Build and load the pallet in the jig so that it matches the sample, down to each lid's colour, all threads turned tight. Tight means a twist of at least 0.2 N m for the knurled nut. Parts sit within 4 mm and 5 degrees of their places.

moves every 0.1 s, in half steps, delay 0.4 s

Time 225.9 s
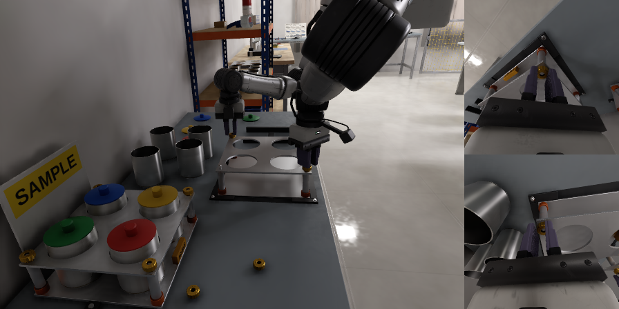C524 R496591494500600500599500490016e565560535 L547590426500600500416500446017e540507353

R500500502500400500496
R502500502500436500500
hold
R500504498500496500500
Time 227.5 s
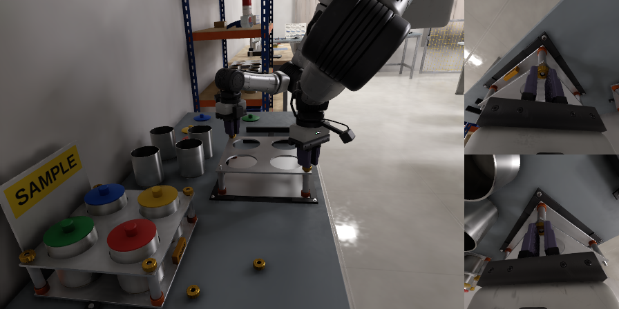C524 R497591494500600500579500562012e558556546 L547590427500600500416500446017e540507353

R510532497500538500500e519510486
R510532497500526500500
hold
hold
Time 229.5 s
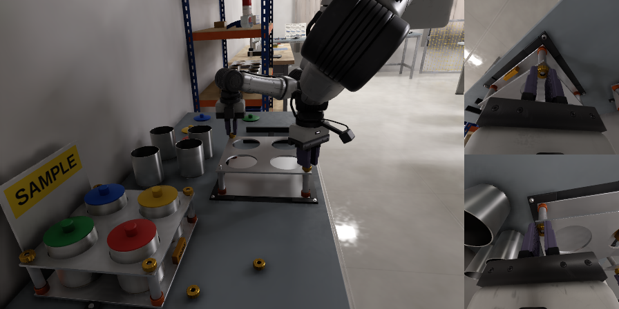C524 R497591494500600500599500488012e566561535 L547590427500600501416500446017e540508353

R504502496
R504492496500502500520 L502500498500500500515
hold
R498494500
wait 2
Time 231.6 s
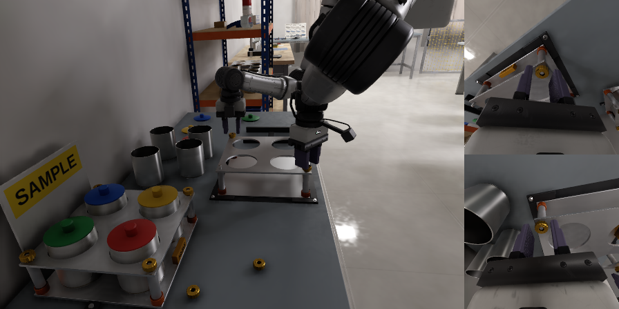C524 R497590494500600500599500487032e566561534 L546590427500600500436500423032e543510352

hold
hold
hold
hold
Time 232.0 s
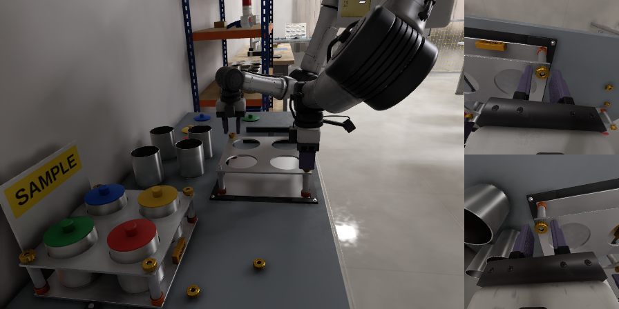C524 R497590494500600500599500487032e566560534 L546591427500600500480500402028e548514351

L500502500
L500506500
L500510500
L500512500
L500516500
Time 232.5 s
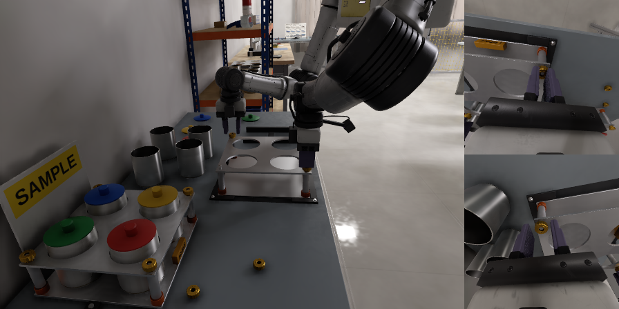C524 R497590494500600500599500487032e566560534 L546591427500600500480500402012e548514351

L500520500
R500500502 L500526500
L500530500500502500500
L500530500500514500500
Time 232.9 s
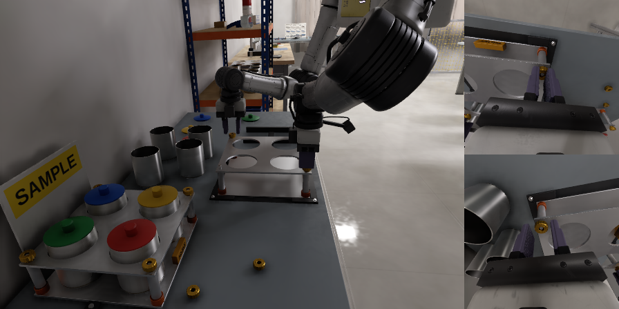C524 R497590493500600500599500487032e566560534 L546591427500600500480500402012e548514351

L500530500500528500500
L500530500500538500500
L500530500500540500500
L500530500500540500500
L500530500500540500500
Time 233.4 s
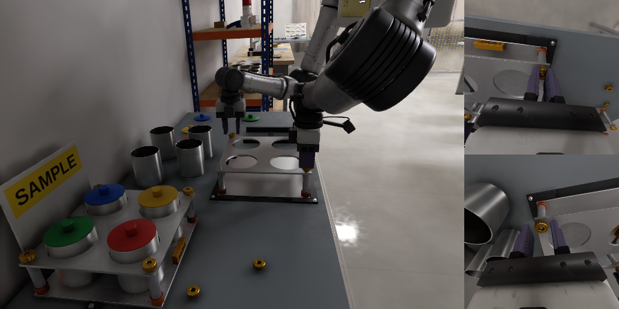C524 R497590493500600500599500487032e566560534 L546591427500600500475500403012e547514351

L500530500500540500500
L500530502500540500500
L500530502500540500500
L500530502500542500500
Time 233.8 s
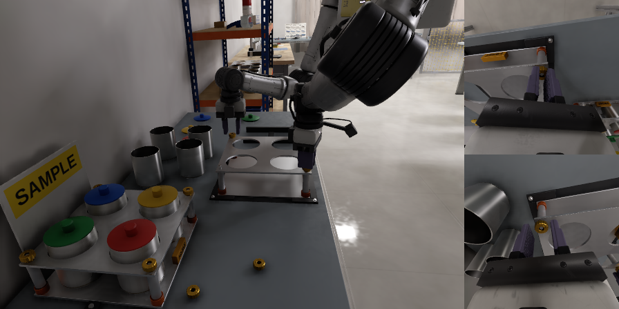C524 R497590493500600500599500487032e566560534 L546591426500600500453500412012e545512352

L502530502500542500500
L502530502500538500500
L502530502500524500500
hold
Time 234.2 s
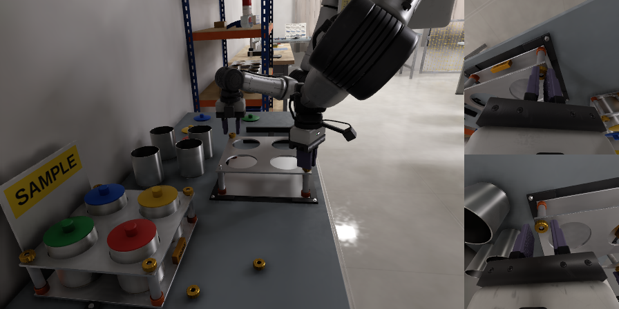C524 R497590493500600500599500487032e566560534 L546591426500600500432500427012e542510353

L502530500500504500500
hold
hold
hold
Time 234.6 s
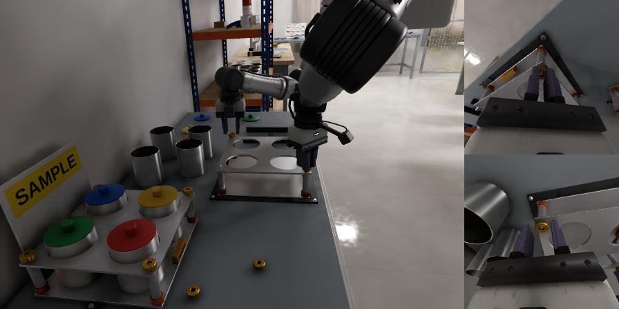C524 R497590493500600500599500487032e566560534 L546591426500600500417500444012e540508354

R503500506
hold
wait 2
L502520502
L502512502
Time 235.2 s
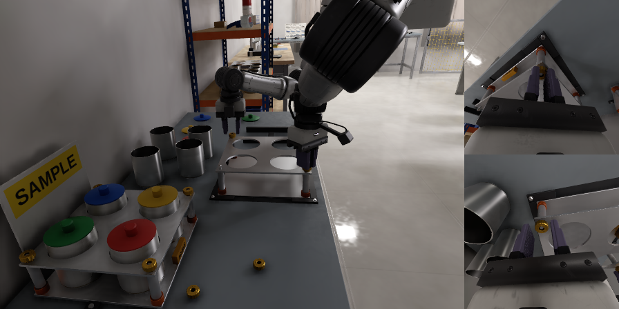C524 R497590493500600500599500487032e566560534 L546591426500600500417500445012e540508354

L502502500
L502494500500502500520
L502492500
hold
hold
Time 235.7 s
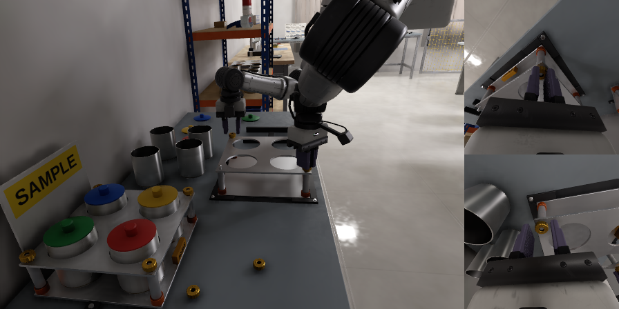C524 R497590494500600500599500487032e566561534 L546591426500600500416500445012e540508354

hold
hold
hold
hold
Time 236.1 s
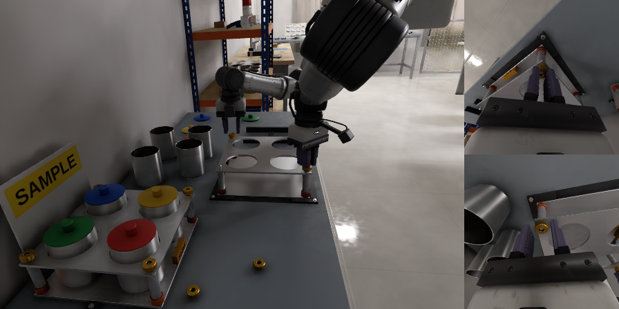C524 R497590494500600500599500487032e566561534 L546590426500600500416500446015e540507354

R500490502e495498509 L500488500500500500507
R501478506500494500500 L496474496502498500500
R497466528500474500500 L482466484504492504500
R495466551500448500500 L464470465507486505500
R494472581500420500500 L444492439511474509500
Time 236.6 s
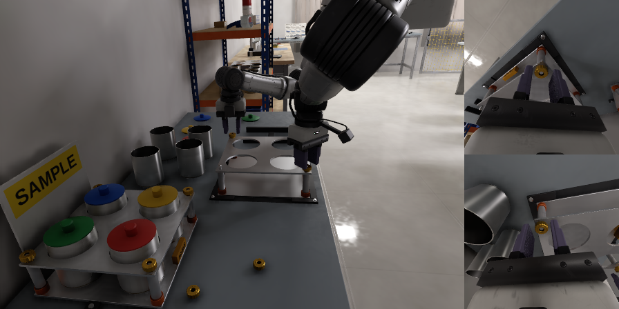C524 R497590494500600500599500487032e566561534 L546590426500600500416500446032e540507354

R494480597500402500500 L424516421515466513500
R493484607500394500500e481460633 L412528406518462516500
R493484607500392498500e483450632 L408530401518460518500
R491482609500390498500 L403530397516456520500
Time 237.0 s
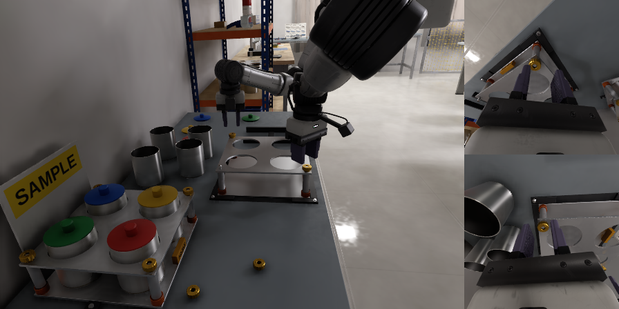C524 R497583501500600500599500512032e562558547 L541584422497600504420500440039e546500345

R493484607500390500500 L403532397514456523500
R493484607500392500500 L405530397512458523500
R492484605500394500500 L405530397510458523500
R492486599500402500500 L403530395509458525500
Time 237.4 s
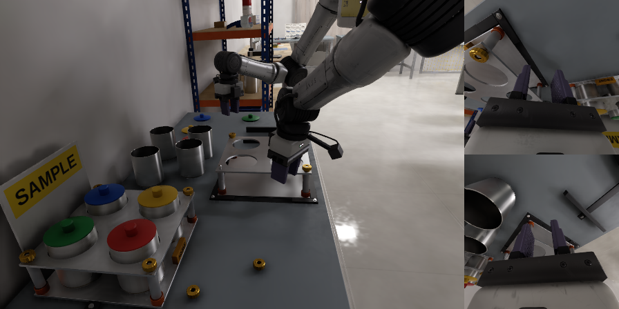C524 R495580520500600500571500571032e560552567 L525588405486598512437501422039e556495338

R494488585500414500500 L403530395507458525500
R496492561502436500500 L405530395505456526500
R498494536500460500500 L407528395503458526500
R498498516500482498500 L416526408500462524500
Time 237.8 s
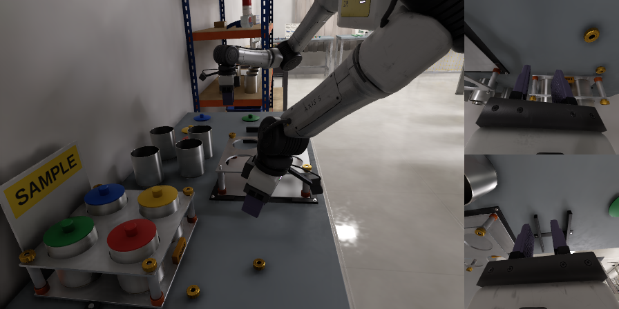C524 R494576542499600500501500600032e560539590 L506594384467593514463501407039e562495335

L432522422498468518500
R500500500 L453516448499478512500
L471510467499486508500
L487506487
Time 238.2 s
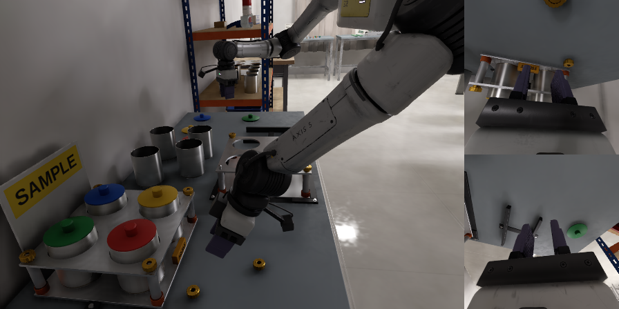C524 R493574556500600500453500588032e561529601 L484601359446584503496501400039e561504338

L496504498
L498502500500498502500
hold
hold
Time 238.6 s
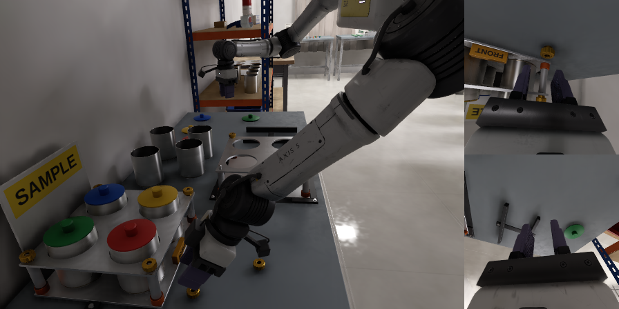C524 R493574556500600500453500588032e561529601 L475603349440579495509500400039e559508341

hold
hold
hold
hold
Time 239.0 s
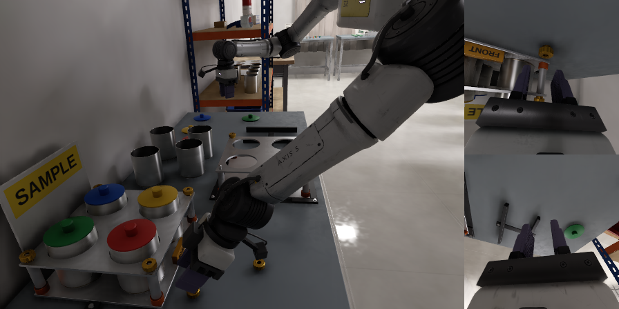C524 R493574557500600500453500588032e561529601 L475604349439579494511501401039e559509341

R498500498
hold
R500500498
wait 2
L500516498
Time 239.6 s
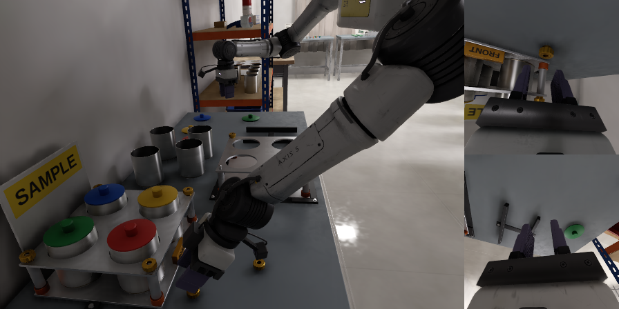C524 R493574556500600500453500588032e561529601 L475604349439579494511501401039e559509341

L500532498498500500500
L500542500
L500538502
L500524500
hold
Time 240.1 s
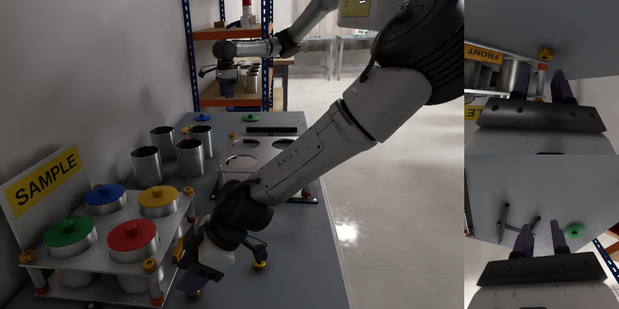C524 R493574556500600500453500588032e561529601 L475606348439579493511500401039e559510342

hold
L500500500
L500500500500500500476
hold
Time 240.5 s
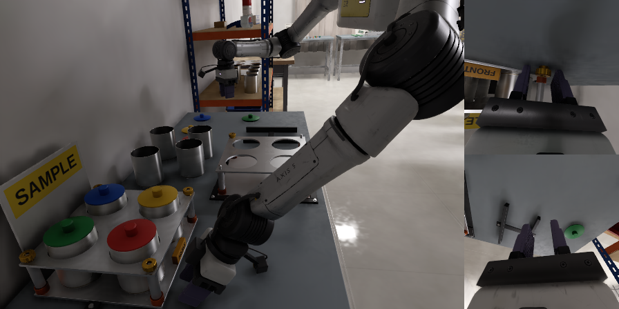C524 R493574556500600500453500588032e561529601 L475612349439579493511500401039e558516346

L500500500
hold
hold
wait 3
L500498500
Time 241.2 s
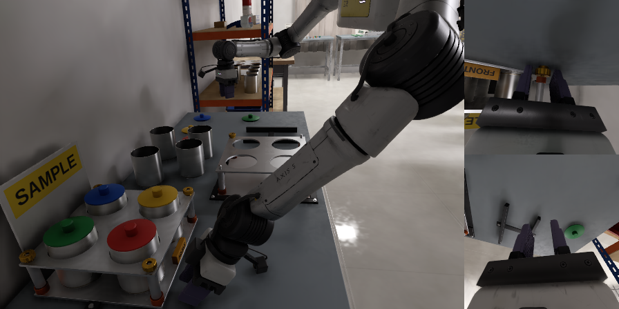C524 R493574556500600500453500588032e561529601 L475612348439579493511500401030e558516346

L500488500
L500472502
L502446504500496500500
L507424513500490500500
L522412538500472500500
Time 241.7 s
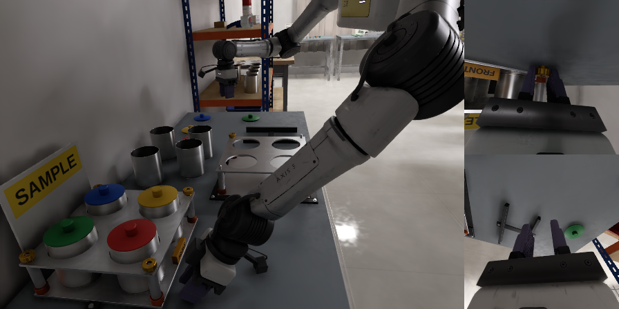C524 R493574556500600500453500588032e561529601 L475612349439579493511500401023e558515345

L539414564502454500500
L553440591502436500500
L563468606500424500500e484532522
L566486616500418500500e462556544
